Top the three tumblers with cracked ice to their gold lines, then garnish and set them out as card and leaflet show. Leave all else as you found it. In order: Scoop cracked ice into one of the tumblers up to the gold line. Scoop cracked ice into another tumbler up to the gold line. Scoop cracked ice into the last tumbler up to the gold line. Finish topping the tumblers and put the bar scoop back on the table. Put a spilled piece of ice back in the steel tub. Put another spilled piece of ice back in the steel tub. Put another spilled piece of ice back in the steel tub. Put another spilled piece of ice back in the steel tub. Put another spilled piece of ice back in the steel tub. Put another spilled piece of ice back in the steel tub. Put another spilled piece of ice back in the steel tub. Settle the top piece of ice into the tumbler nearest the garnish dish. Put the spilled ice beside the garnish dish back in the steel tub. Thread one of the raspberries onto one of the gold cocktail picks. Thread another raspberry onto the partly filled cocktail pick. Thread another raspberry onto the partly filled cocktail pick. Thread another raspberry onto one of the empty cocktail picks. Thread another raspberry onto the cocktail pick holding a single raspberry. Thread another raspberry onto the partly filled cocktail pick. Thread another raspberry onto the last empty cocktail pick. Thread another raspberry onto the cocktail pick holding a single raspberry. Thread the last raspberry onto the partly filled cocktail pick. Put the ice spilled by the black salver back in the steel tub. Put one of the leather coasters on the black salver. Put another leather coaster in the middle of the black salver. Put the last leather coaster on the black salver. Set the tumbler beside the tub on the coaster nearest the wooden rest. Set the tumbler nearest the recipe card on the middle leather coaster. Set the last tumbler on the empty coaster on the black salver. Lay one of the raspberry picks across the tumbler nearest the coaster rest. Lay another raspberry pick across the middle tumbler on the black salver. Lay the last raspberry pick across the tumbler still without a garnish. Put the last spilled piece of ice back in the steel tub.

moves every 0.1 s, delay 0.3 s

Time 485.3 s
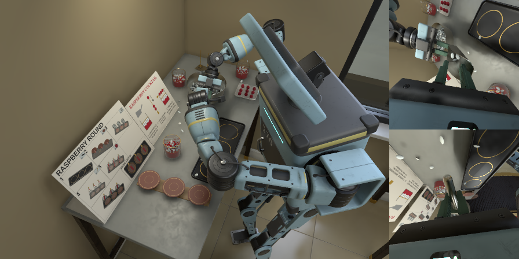C547 R513737510478575438597511479015e594673568 L511718491511570571490572431028e522684376

L497490482506500499500
L495487476508500498500
L496486475508500498500
L497486477507500499500
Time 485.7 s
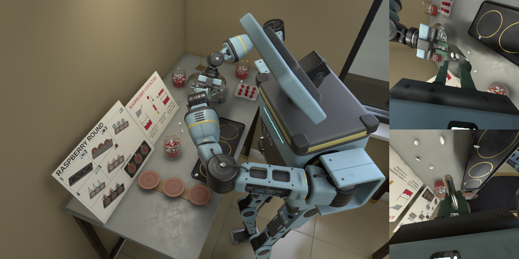C547 R513737510478575438597511479015e594673568 L511716488511567573490574434028e522684374

L497488481507500499500
L498493488
hold
hold
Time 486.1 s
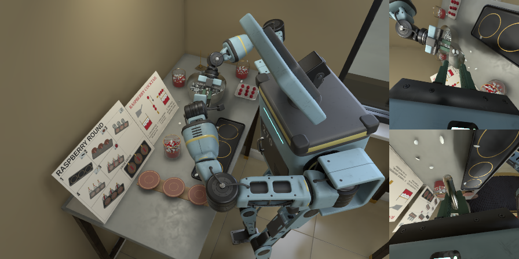C547 R513737510478575438597511479015e594673568 L509710478512558580492581442028e521689361

hold
hold
L499497494
L498493487e501494488
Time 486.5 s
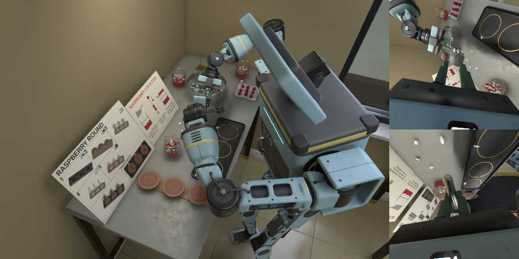C547 R513737510478575438597511479015e594673568 L509709476513556582492583444028e522690357

L497489475498499501500e502489478
L496488463495498501500e503486470
L495491453492497501500e505481465
L495495448488496501500e508477463
